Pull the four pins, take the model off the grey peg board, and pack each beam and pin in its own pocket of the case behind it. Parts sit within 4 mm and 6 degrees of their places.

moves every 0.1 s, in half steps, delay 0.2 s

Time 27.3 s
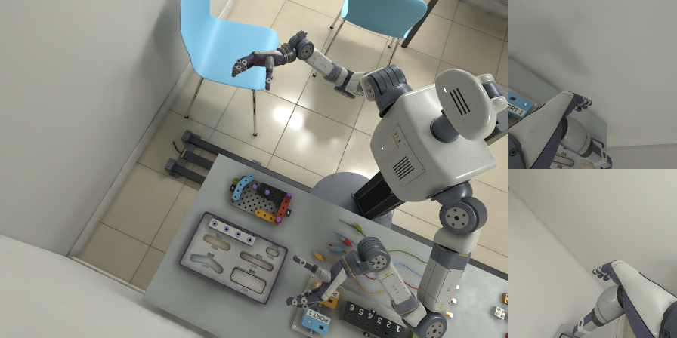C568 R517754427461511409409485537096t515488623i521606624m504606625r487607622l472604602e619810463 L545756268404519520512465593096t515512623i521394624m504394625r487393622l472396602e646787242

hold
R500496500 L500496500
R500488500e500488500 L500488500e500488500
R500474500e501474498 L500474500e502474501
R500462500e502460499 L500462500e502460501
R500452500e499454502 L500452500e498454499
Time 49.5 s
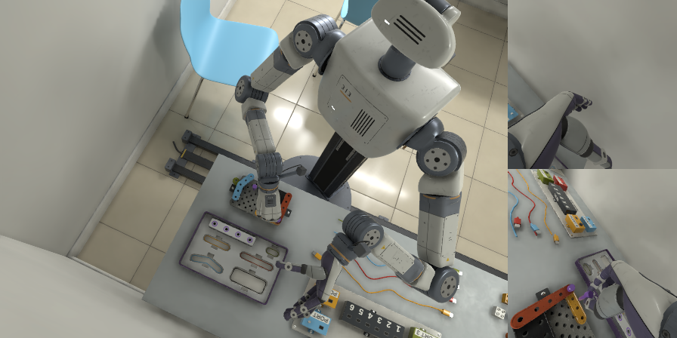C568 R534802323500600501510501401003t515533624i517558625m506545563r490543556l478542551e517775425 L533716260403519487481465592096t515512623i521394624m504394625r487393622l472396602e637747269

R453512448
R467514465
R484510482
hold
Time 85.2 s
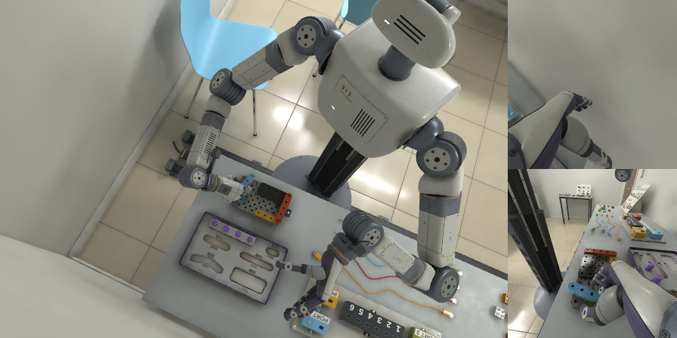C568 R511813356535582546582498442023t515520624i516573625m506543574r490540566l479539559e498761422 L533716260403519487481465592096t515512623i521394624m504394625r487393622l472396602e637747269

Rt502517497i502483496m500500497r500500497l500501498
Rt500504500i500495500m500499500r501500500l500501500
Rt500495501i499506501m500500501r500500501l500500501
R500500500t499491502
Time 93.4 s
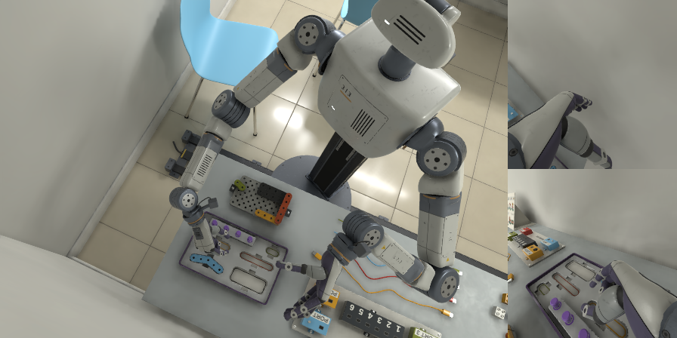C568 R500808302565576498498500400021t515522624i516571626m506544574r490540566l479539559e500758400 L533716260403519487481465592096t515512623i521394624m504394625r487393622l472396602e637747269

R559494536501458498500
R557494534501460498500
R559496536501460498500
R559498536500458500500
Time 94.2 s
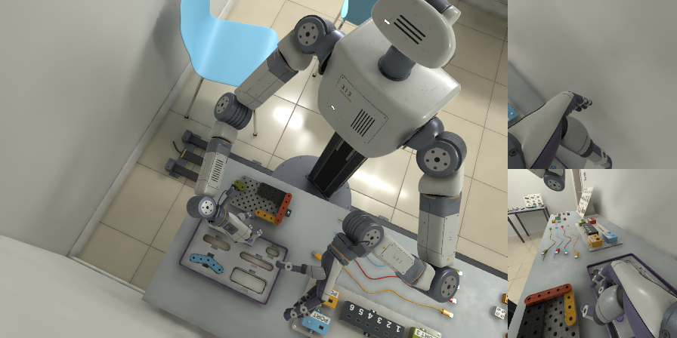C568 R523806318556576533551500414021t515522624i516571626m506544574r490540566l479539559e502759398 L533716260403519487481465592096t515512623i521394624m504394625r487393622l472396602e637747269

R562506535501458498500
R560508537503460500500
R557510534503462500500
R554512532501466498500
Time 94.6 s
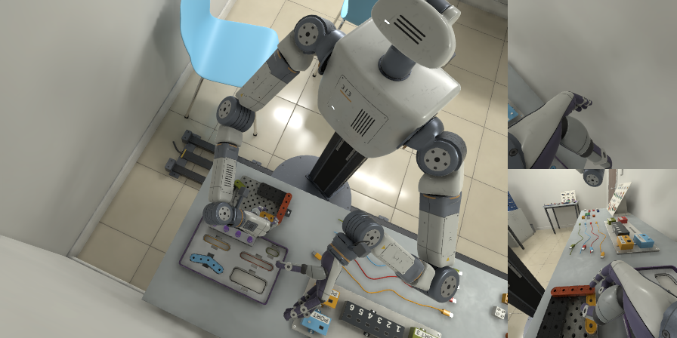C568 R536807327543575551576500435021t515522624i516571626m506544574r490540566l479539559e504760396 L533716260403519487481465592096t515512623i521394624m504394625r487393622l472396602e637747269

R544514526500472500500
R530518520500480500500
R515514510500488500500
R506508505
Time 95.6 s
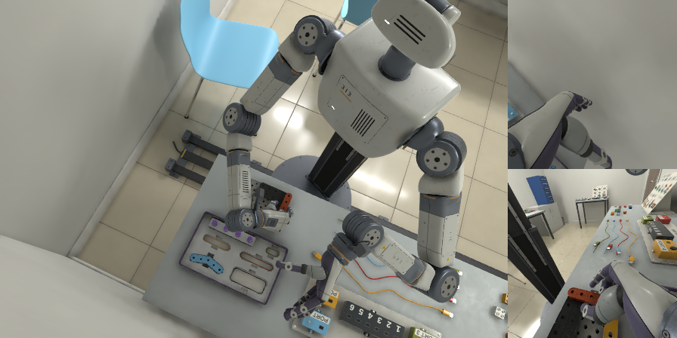C568 R547811335528575561590501457021t515522624i516571626m506544574r490540566l479539559e509762393 L533716260403519487481465592096t515512623i521394624m504394625r487393622l472396602e637747269

R508526496
R505522497t500505500i500494500
R504516498
R503510500i499494499
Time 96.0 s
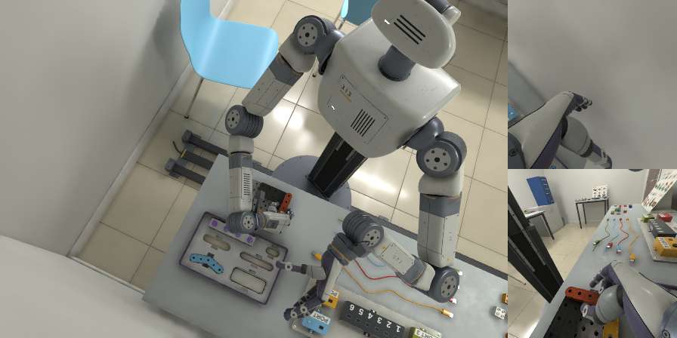C568 R548815334529574561590500457021t515522624i516571626m506544574r490540566l479539559e511763391 L533716260403519487481465592096t515512623i521394624m504394625r487393622l472396602e637747269

R500506500498500499500t500504500i500495499
R500502500i500497500
Rt500504500i500501500
Rt499502499i500497499
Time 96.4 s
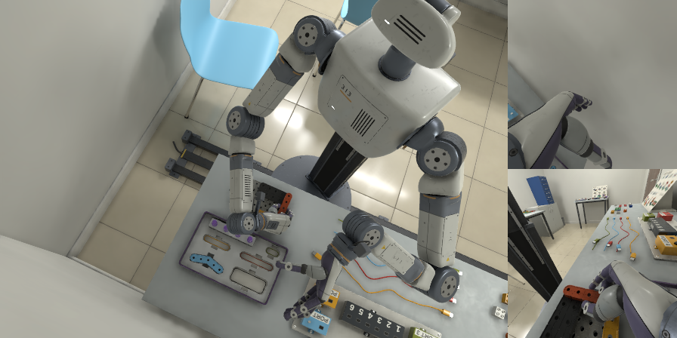C568 R549817334529574561591500457012t516527624i515565625m506543574r490540566l479539559e512763390 L533716260403519487481465592096t515512623i521394624m504394625r487393622l472396602e637747269

Rt500506498i501492498m500500497r500500498l500500498
Rt500509498i501488497r500500497l501500497
Ri501490497m500500497
R498492499500502500500t501511497i501490497m500500497r500500497l501501497
R497478497500504500500m500500497r500500497
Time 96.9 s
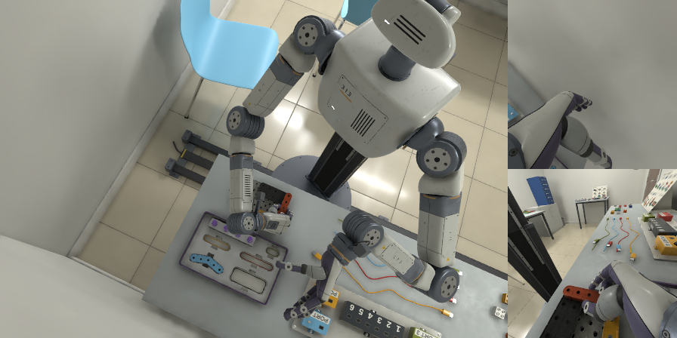C568 R549817334529574561590500457010t515528624i515563625m506544572r490540564l479539558e512763391 L533716260403519487481465592096t515512623i521394624m504394625r487393622l472396602e637747269

R494468492500508500500m500500497l500500498
R490466484500516500500m500500497r500501497l500500498
R484470476500526500500
R477476468500534500500m500500497r500501497l500501498
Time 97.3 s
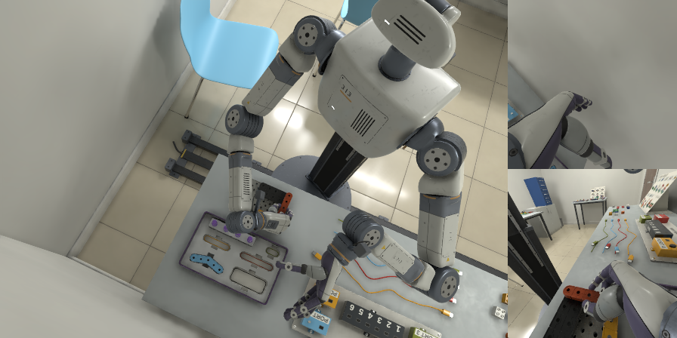C568 R548813333531574560589500455010t515528624i515563625m506544569r490540560l479540555e511763392 L533716260403519487481465592096t515512623i521394624m504394625r487393622l472396602e637747269

R475480464500540500500
R474484463500540500500m500500497r500501498l500501498
R474488463500540500500e488500521
R475492461500542500500e489500522
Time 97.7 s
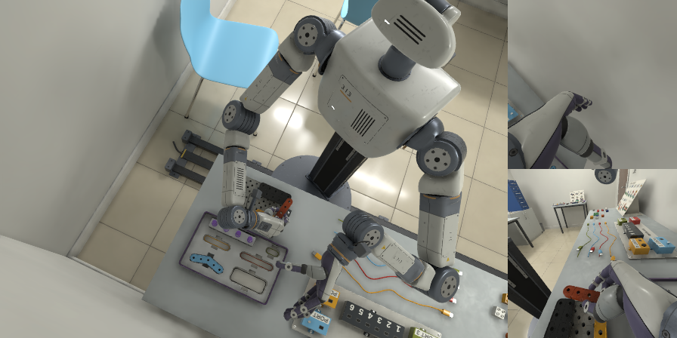C568 R545808327543574551577500436010t515528624i515563625m506544565r490541557l478541552e508763395 L533716260403519487481465592096t515512623i521394624m504394625r487393622l472396602e637747269

R477494462500542500500m500501499r500502499
R475496464500540500500
R475498464499540502500
R475500464499542502500
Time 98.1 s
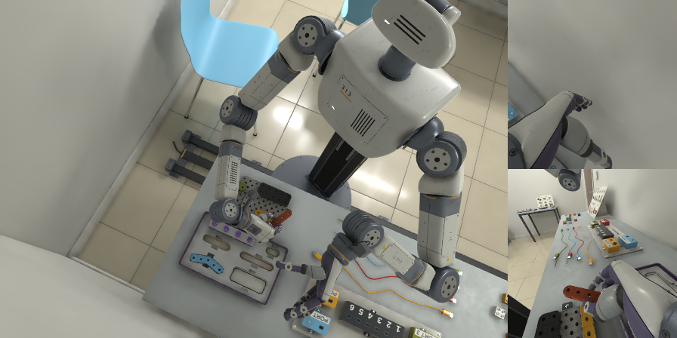C568 R541806319555574539558500419010t515528624i515563625m506544563r490542556l478541551e507763399 L533716260403519487481465592096t515512623i521394624m504394625r487393622l472396602e637747269

R477502462500542500500
R475502464500540500500
R478504464500540500500
R478506464500542500500
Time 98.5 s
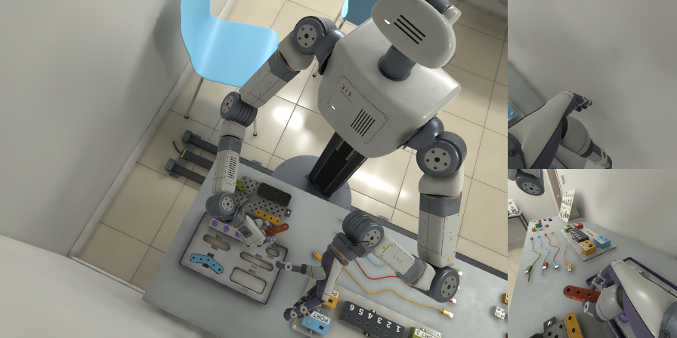C568 R535806310564574519529500404010t515528624i515563625m506545563r490543556l478541551e507765404 L533716260403519487481465592096t515512623i521394624m504394625r487393622l472396602e637747269

R478508464499542502500
R477512465499540502500
R478516464500540500500
R481520463500542500500
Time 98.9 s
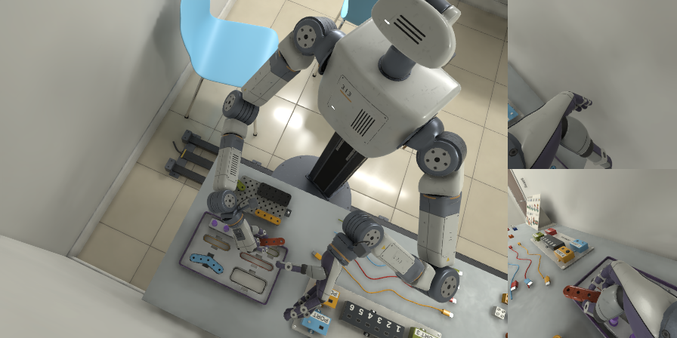C568 R531807303567574503503500400010t515528624i515563625m506545563r490543556l478541551e509767407 L533716260403519487481465592096t515512623i521394624m504394625r487393622l472396602e637747269

R481524466499540502500
R483528470499534502500
R486534476500526500500
R491534482500518500500
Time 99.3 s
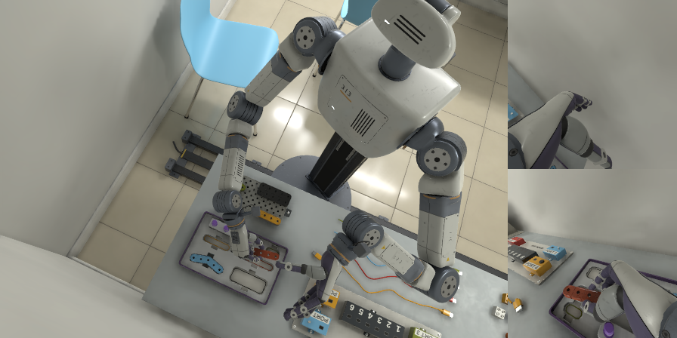C568 R526811294564575481472500404010t515528624i515563625m506545563r490543556l478541551e513770407 L533716260403519487481465592096t515512623i521394624m504394625r487393622l472396602e637747269

R494530492500510500500
hold
hold
hold
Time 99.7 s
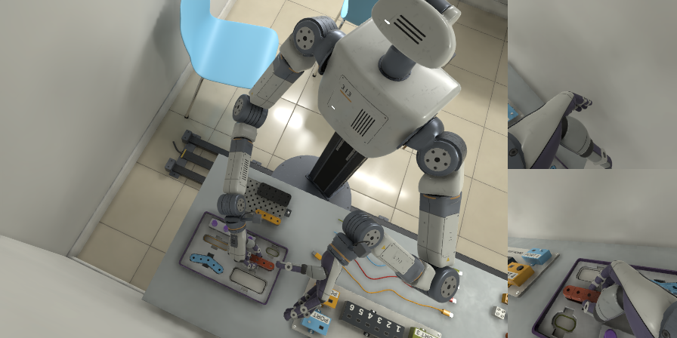C568 R524817290561574473459500409010t515528624i515563625m506545563r490543556l478541551e517772406 L533716260403519487481465592096t515512623i521394624m504394625r487393622l472396602e637747269

hold
hold
R503506500500502500500
R503512500
R503514500500502500500
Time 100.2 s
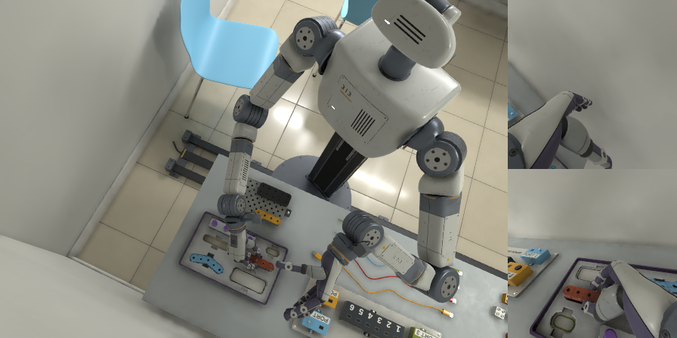C568 R524818290561574472458500409010t515528624i515563625m506545563r490543556l478541551e517772406 L533716260403519487481465592096t515512623i521394624m504394625r487393622l472396602e637747269

R500512500500502500500t502508498i501493498
R500508500t500503500i500498500
R500506500t500499500i500501500
R500502500t499497500i500502500
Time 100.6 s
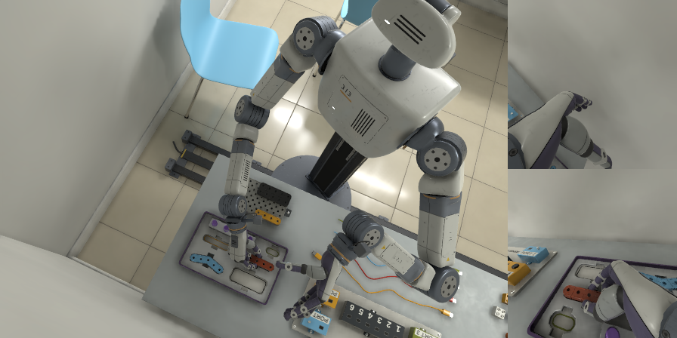C568 R524820289560574471457500410011t516528624i515563625m506545563r490543556l478541551e518773406 L533716260403519487481465592096t515512623i521394624m504394625r487393622l472396602e637747269

R500498500
R500494500
R500492500t500499500
Ri500502500m500499505r500498504l500500503
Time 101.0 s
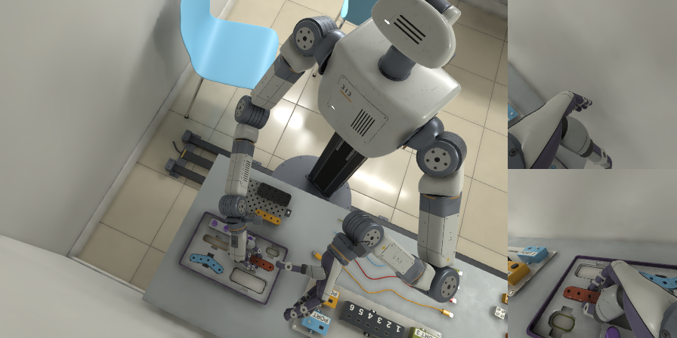C568 R524820289560574471457500410014t515526624i515565625m506545563r490543556l478541551e518773406 L533716260403519487481465592096t515512623i521394624m504394625r487393622l472396602e637747269

Rm500499506l500499503
Ri500502500r500498507l501498506
Ri500501500m500498504r500499504l500499503
Rm500498504r500500504l500500503
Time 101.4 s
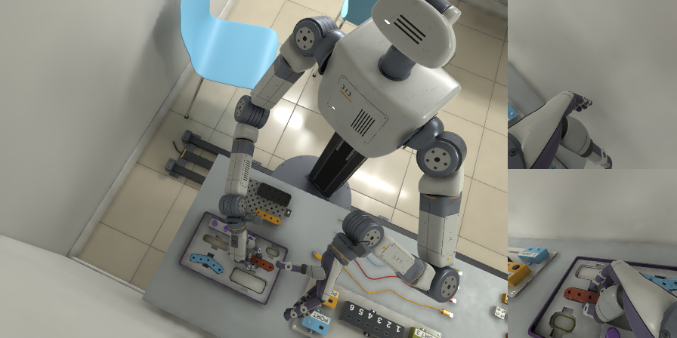C568 R524820289560574471457500410015t515525624i515567625m506544567r490541559l478541554e518773406 L533716260403519487481465592096t515512623i521394624m504394625r487393622l472396602e637747269

R499494502r500500502l500500502
R500480503m500500502r500500502
R504468514r500500502l501500501
R512464533m500501501l501500501
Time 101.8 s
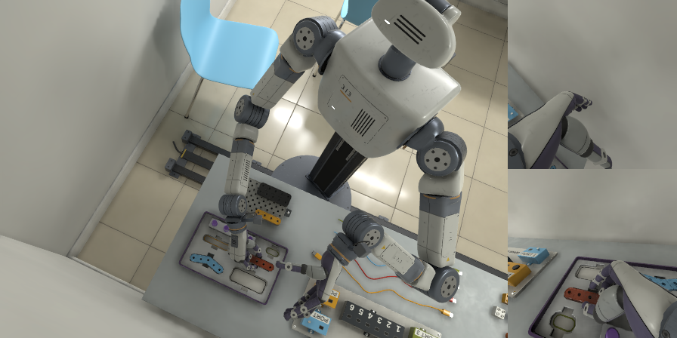C568 R524819290560574471457500410015t515525624i515568625m506542571r490541564l478540558e518773406 L533716260403519487481465592096t515512623i521394624m504394625r487393622l472396602e637747269

R518468559m500501501r500499501e489506566
R523470584m500501501l500499501
R528478601t500487500i500513500m500501501
R531484606500498500500t500484500i500516500m500501501
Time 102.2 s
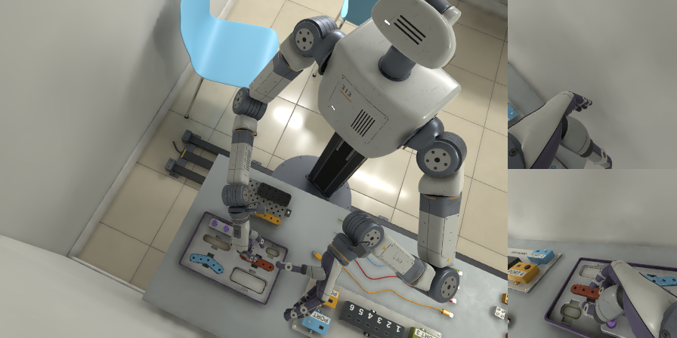C568 R527812298560575471457500410015t515525624i515568625m506542573r490540566l479540559e516773414 L533717260403519487481465592096t515512623i521394624m504394625r487393622l472396602e637747269

R531490609m500501501
R531496609t500494500
R531502609501498498500
R531504606
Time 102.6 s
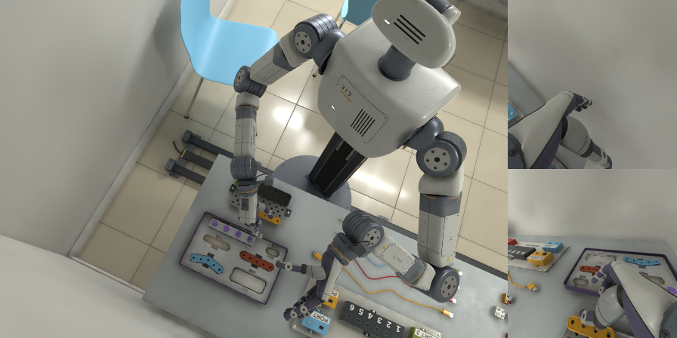C568 R532809317560575471457499410037t515511624i515583625m506543574r490540566l479539559e517774436 L533716260403519487481465592096t515512623i521394624m504394625r487393622l472396602e637747269

R528510601
R527514590
R522520570
R513522544500498500500
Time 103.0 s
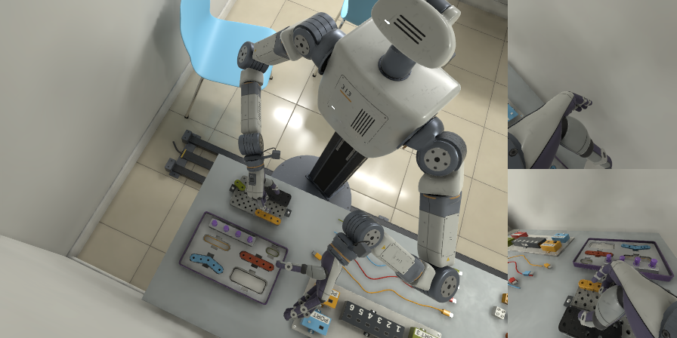C568 R539810342560575472457500410040t515509624i515584625m506544574r490540566l479539559e520768458 L533716260403519487481465592096t515512623i521394624m504394625r487393622l472396602e637747269

R506518524
R501510508
hold
hold
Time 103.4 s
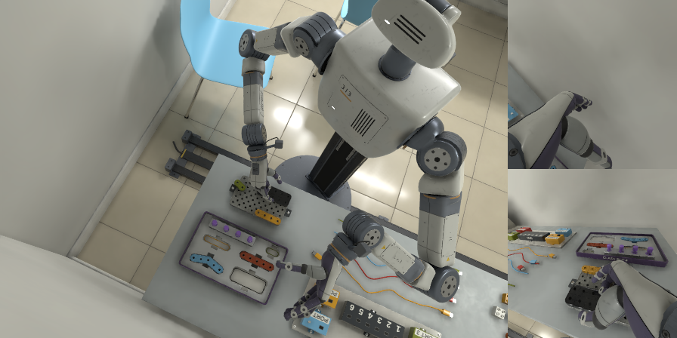C568 R541814350560575472458500409040t515509624i515584625m506544574r490540566l479539559e521764467 L533716260403519487481465592096t515512623i521394624m504394625r487393622l472396602e637747269

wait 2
R497512497500500497500
R495522493
R495526493
R497524495500498500500t500507500i500495500
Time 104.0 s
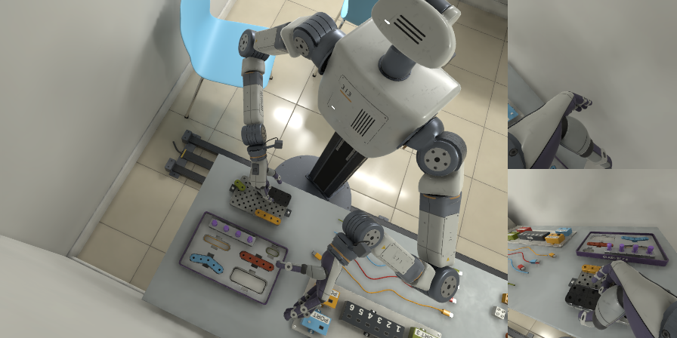C568 R541815350561575472458500409040t515509624i515584625m506544574r490540566l479539559e520763467 L533716260403519487481465592096t515512623i521394624m504394625r487393622l472396602e637747269

R500518497
R500510500t500506500i500495500
Rt500504500i500495500
R499504502t500501500i500498500
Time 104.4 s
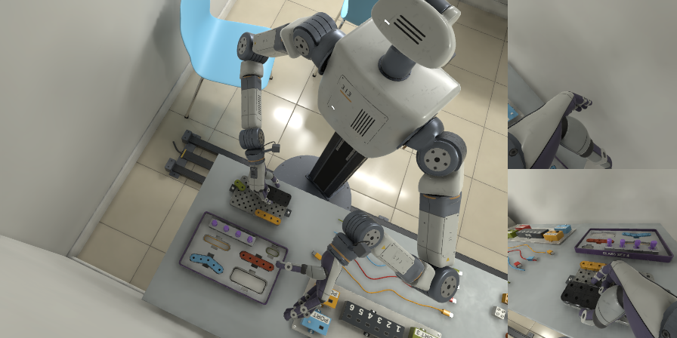C568 R541819349561574473459501409035t515513624i515582625m506544574r490540566l479539559e519764465 L533716260403519487481465592096t515512623i521394624m504394625r487393622l472396602e637747269

R500504500t500505500i500495500m500500498r500501498l500501499
Rt501509499i501491499m500500497r500500497l501500497
Rt500510499i501490499m500500497r500500497l501501497
Rt500512498i501488498m500500497r500500497
Rt500512498m500500497r500500497l500500498
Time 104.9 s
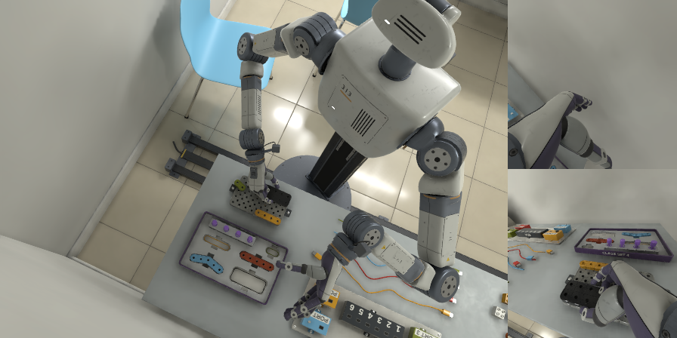C568 R540820349561574473459500409029t516517624i515577625m506544572r490540564l479539558e520764465 L533716260403519487481465592096t515512623i521394624m504394625r487393622l472396602e637747269

R500494500m500500497r500500497l500500498
R500482497m500500497r500500497l500500498
R496468486
R490458468m500500497r500501497l500501498
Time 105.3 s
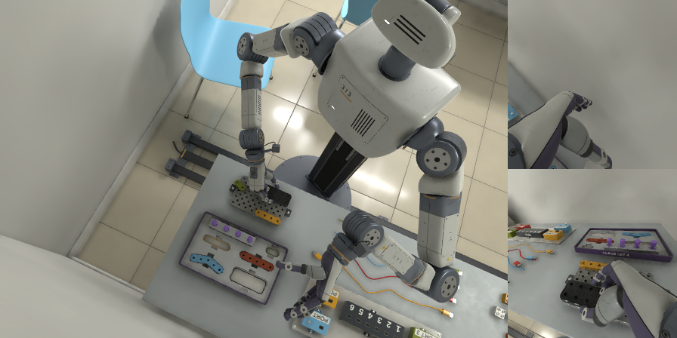C568 R540819349561574473459501409028t515517624i515576625m507544568r490540560l479540555e519764465 L533716260403519487481465592096t515512623i521394624m504394625r487393622l472396602e637747269

R482456443
R476462423m500500497l500501498
R470468405m500501498r499501499
R468478398
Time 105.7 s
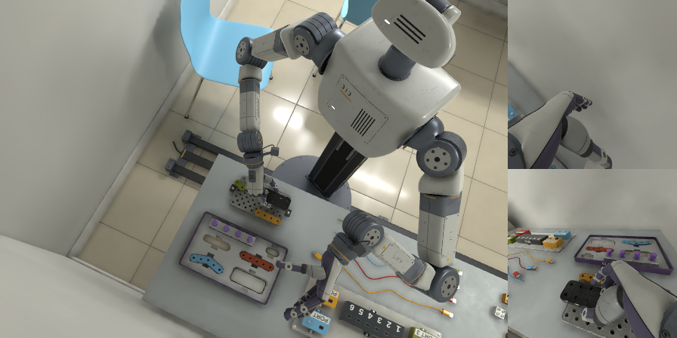C568 R538811341561574473459500409028t515517624i515576625m507544565r491541557l479541552e518766460 L533716260403519487481465592096t515512623i521394624m504394625r487393622l472396602e637747269

R468484398
R469490399r500501499l500501499
R469494399
R468500398
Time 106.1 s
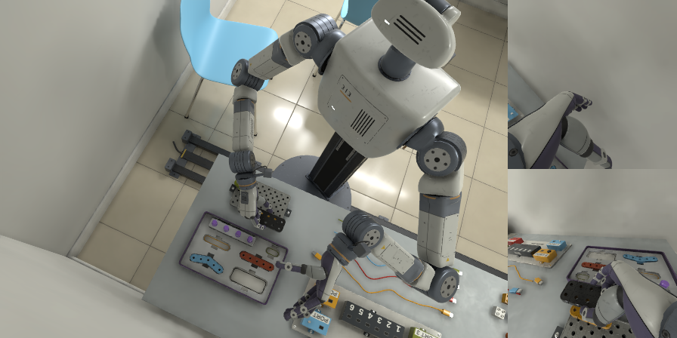C568 R532807323562574473459501409028t515517624i515576625m507545563r490542557l478541552e515771441 L533716260403519487481465592096t515512623i521394624m504394625r487393622l472396602e637747269

R468504398
R468508398
R468514398
R468520401499502502500
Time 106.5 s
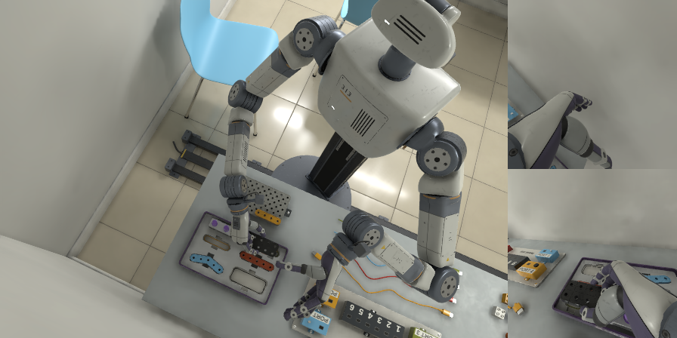C568 R525807299562574473460501409028t515517624i515576625m507545563r490542556l478542551e513772420 L533716260403519487481465592096t515512623i521394624m504394625r487393622l472396602e637747269

R472528412
R476534426
R482536446
R489536470
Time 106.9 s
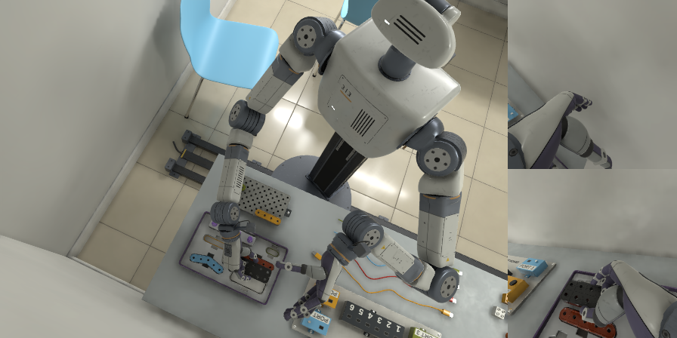C568 R519812280562574473459501409028t515517624i515576625m507545563r490542556l478542551e514768398 L533716260403519487481465592096t515512623i521394624m504394625r487393622l472396602e637747269

R495528488
hold
hold
hold
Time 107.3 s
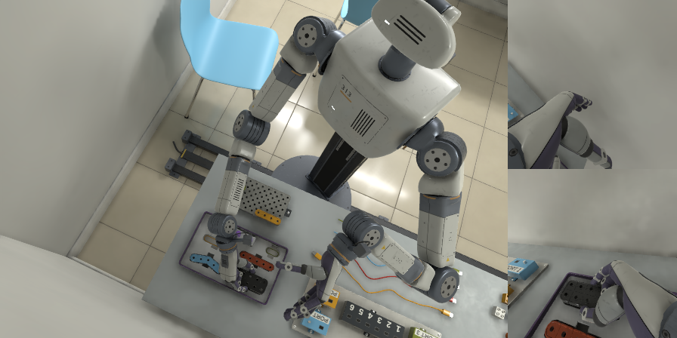C568 R517818274562574473459500409028t515517624i515576625m507545563r490542556l478542551e517764387 L533716260403519487481465592096t515512623i521394624m504394625r487393622l472396602e637747269

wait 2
R500506500
R500510500
R498512499
R498510499t500509499i501491499r500501500
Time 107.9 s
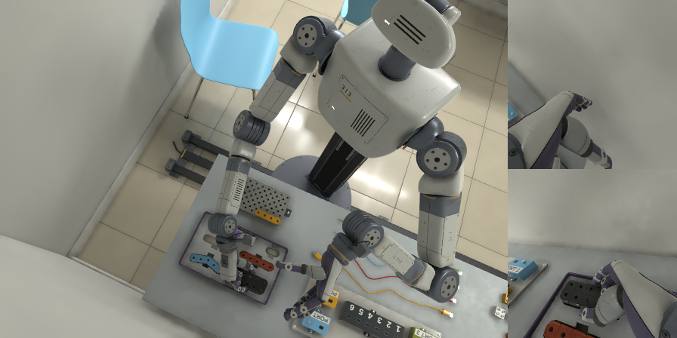C568 R517819274561574472459500409028t515517624i515576625m507545563r490542556l478542551e517764387 L533716260403519487481465592096t515512623i521394624m504394625r487393622l472396602e637747269

R500508500t500503500i500497500r500501500
Rt500499500i500501500r500499500
Rt500497500i500503500r500499500
R500498500t500497500i500503500
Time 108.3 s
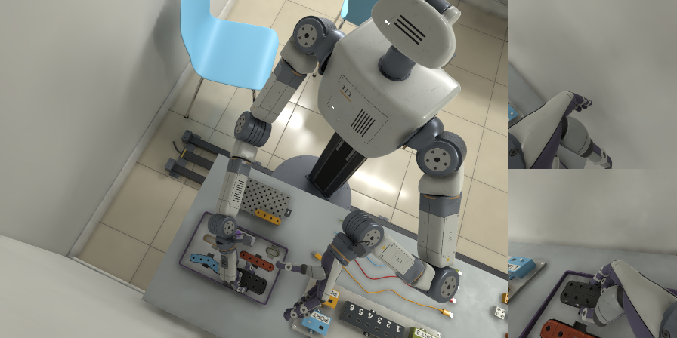C568 R517821274561574472459500409029t515517624i515577625m507545563r490543556l478542551e518764385 L533716260403519487481465592096t515512623i521394624m504394625r487393622l472396602e637747269

R500496500t500497500
R500494500t500497500
hold
Rm500499503r500499502l500499501
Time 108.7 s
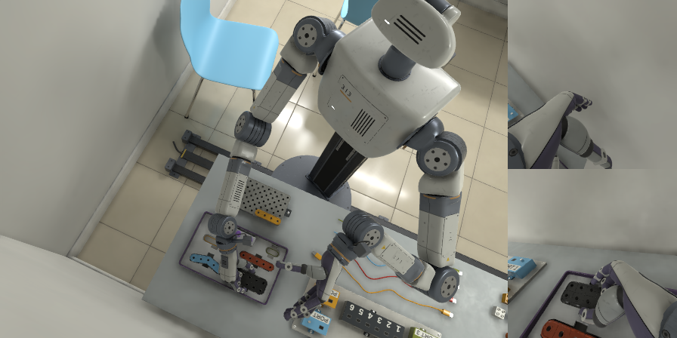C568 R517820274561574472459500409033t515514624i515580625m507545563r490542556l478542551e518764386 L533716260403519487481465592096t515512623i521394624m504394625r487393622l472396602e637747269

Rm500500506r500499506l501497503
Rm500500506l500499504
Rm500500506l500499503
R500494500m500499505r500500502l501499505
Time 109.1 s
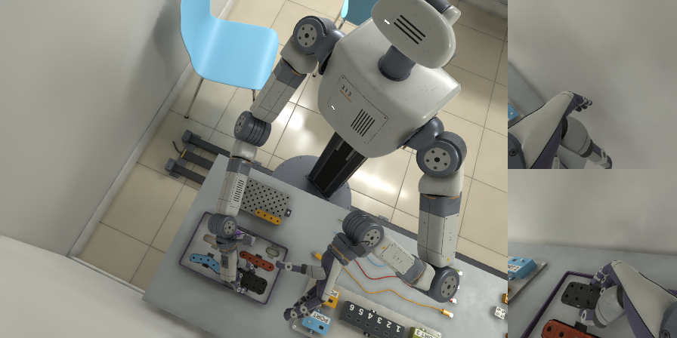C568 R517820274561574472459500409035t515513624i515580625m507544567r490541560l478540553e518764386 L533716260403519487481465592096t515512623i521394624m504394625r487393622l472396602e637747269

R500482503m500499504r500500502
R503476513502502501500r500500502l501500504
R508474528502500504500r500500502
R516476550502500504500r500500502l500500501
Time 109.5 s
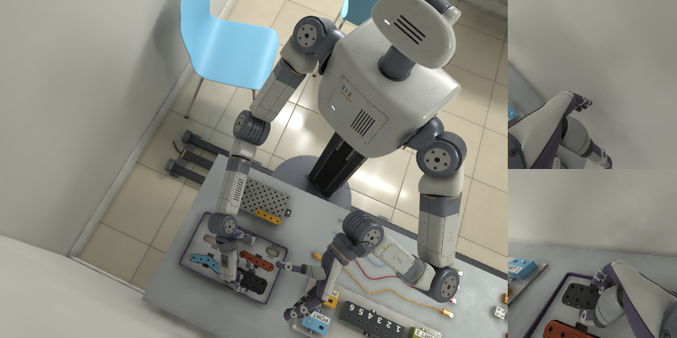C568 R517818274561574472459500409034t515513624i515580625m507543573r490541563l479539558e517764387 L533716260403519487481465592096t515512623i521394624m504394625r487393622l472396602e637747269

R526480571502500507500
R531484588504500508500t500505500i500495500r500499501
R534488596505500509500
R535490599505500509500t500505500i500495500
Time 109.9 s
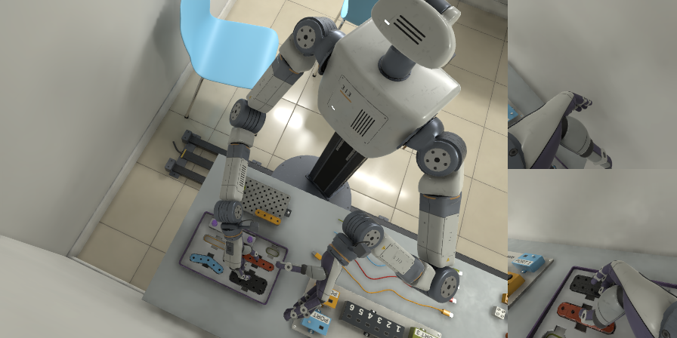C568 R521813286557577473458500409034t515513624i515580625m507543574r490541565l479539560e514769400 L533716260403519487481465592096t515512623i521394624m504394625r487393622l472396602e637747269

R538494602504498508500t500504500i500495500
R536496600504498508500t500504500
R536500600505500509500t500504500e507502594
R533502592505500509500i500495499e509498586
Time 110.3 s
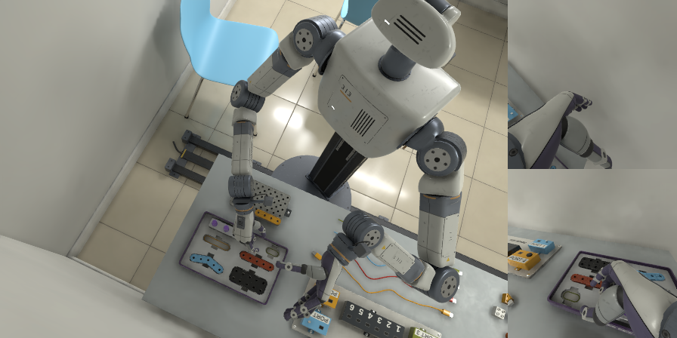C568 R528812307552582476458500409025t515519624i515573625m507543574r490540566l479539559e515773421 L533716260403519487481465592096t515512623i521394624m504394625r487393622l472396602e637747269

R529506581505498507500i500499500
R523508560503498505500
R514510540
R509510523502500501500i500501500
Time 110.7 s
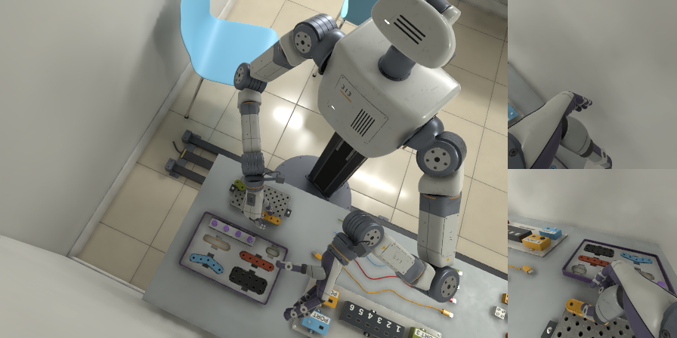C568 R534812325546586478458500409020t515522624i515570625m507543574r490540566l479539559e517773439 L533716260403519487481465592096t515512623i521394624m504394625r487393622l472396602e637747269

hold
hold
hold
R500500500
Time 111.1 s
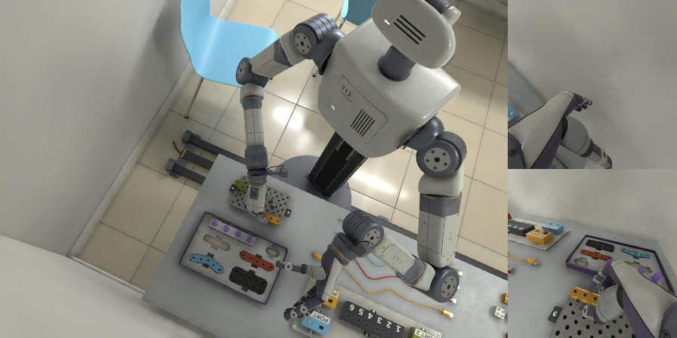C568 R535814329545587479458500409021t515522624i515572625m507543574r490540566l479539559e519773445 L533716260403519487481465592096t515512623i521394624m504394625r487393622l472396602e637747269

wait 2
R497512497
R495522493500498500500
R496526492
R497522495t500505500i500495500
R498516499
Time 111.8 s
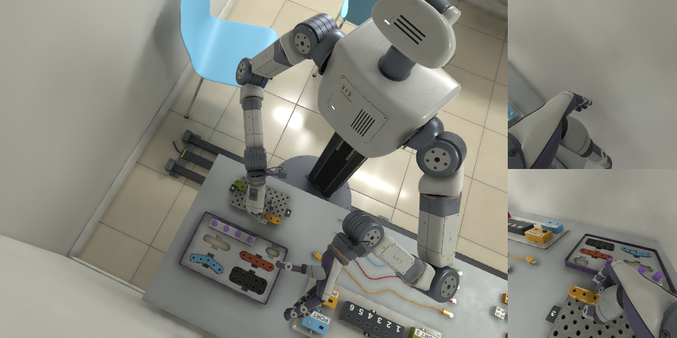C568 R535816329546587479458500409021t515522624i515572625m507543574r490540566l479539559e519773444 L533716260403519487481465592096t515512623i521394624m504394625r487393622l472396602e637747269

R498512499t500505500i500495500
Rt500504500i500495500
R500502500t500504500i500495500
Rt500503499i500496499
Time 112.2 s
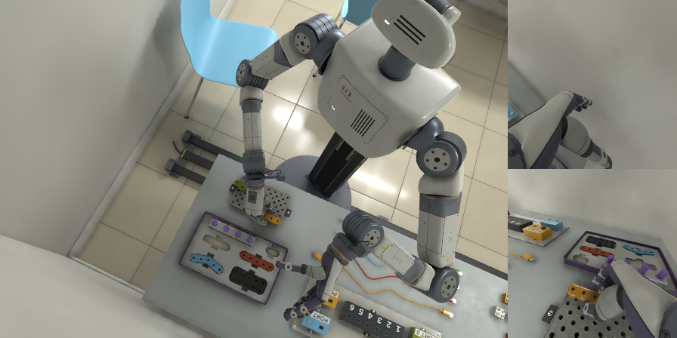C568 R535820328546587479459500409014t515527624i515567625m507543574r490540566l479539559e519773443 L533716260403519487481465592096t515512623i521394624m504394625r487393622l472396602e637747269

Rt500507498i501493498m500500498r500501498l500501498
Rt501511497i502489497m500500497r500500497l501500497
Rm500500497r500500497l501500497
Rt501511497m500500497r500500497l501500497
